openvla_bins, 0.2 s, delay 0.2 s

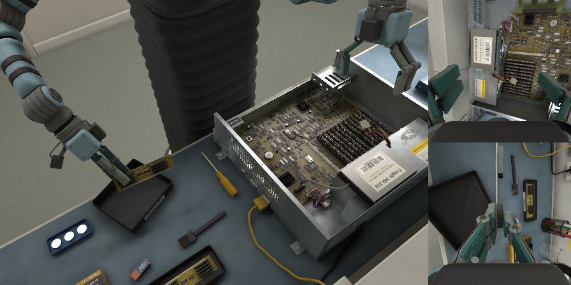R -219 82 756, 58 69 44, 36 26 -89, 9. L 332 -126 677, 6 85 53, -57 -41 72, 120. Camera 767, -6 -61 -79

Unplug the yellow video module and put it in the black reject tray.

118 140 144 128 128 128 0 128 128 128 128 128 128 255
